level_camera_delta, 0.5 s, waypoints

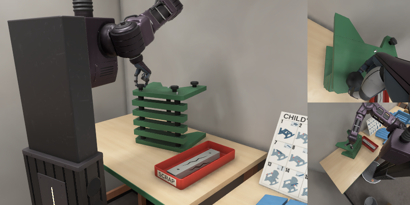R -71 244 1266, -24 97 -10, 89 26 38, 20, tips 12 17 104, 12 60 105, 5 38 53, -8 36 47, -18 35 43. Base. Camera 1290, -1 26 97, 100 4 0

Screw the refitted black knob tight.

R499500498498620500485t502515497i502487497m500500500r500500500l501499501 B500500500
